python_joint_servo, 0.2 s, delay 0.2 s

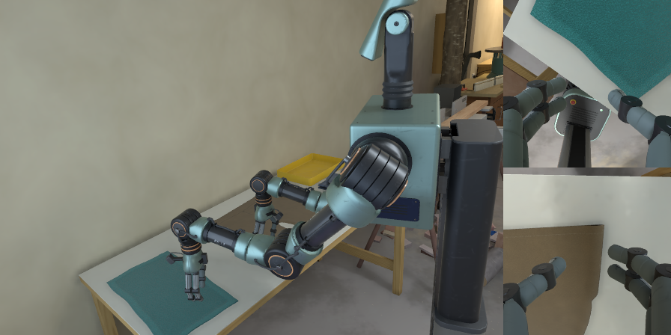R joints 18 -6 88 -6 -106 -74, 513 -199 126, 0 0 -100, 28 96 0, 44, tips 0 -31 145, 12 30 147, -12 30 147. L joints 35 -10 65 -8 -100 110, 593 156 140, 0 0 -100, 27 -96 0, 43, tips 0 31 145, 12 -29 146, -12 -29 146. Torso joints 844. Base. Camera -13 905 876, 42 -83 -35, -90 -42 -10
right.servo_j([0.320, -0.110, 1.541, -0.111, -1.856, -1.286])
right.gripper.move(0.044)
right.move_thumb(0.000, -0.031, 0.145)
right.move_index(0.012, 0.030, 0.147)
right.move_middle(-0.012, 0.030, 0.147)
left.servo_j([0.608, -0.170, 1.130, -0.139, -1.740, 1.919])
left.gripper.move(0.043)
left.move_thumb(0.000, 0.031, 0.145)
left.move_index(0.012, -0.029, 0.146)
left.move_middle(-0.012, -0.029, 0.146)
torso.move(0.844)
base.move(0.000, 0.000, 0.000)

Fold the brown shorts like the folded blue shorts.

right.servo_j([0.319, -0.110, 1.549, -0.111, -1.863, -1.287])
right.move_thumb(0.000, -0.031, 0.146)
right.move_index(0.012, 0.030, 0.146)
right.move_middle(-0.012, 0.030, 0.146)
left.servo_j([0.610, -0.170, 1.137, -0.139, -1.747, 1.918])
left.gripper.move(0.044)
left.move_index(0.012, -0.030, 0.146)
left.move_middle(-0.012, -0.030, 0.146)
torso.move(0.802)
